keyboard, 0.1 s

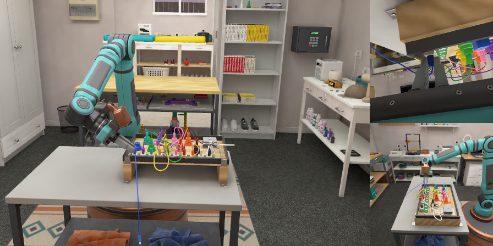R -182 457 1187, 81 58 -5, 6 0 100, 11. Camera 568, 1 29 96, 100 -2 0

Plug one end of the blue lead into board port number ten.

> z10
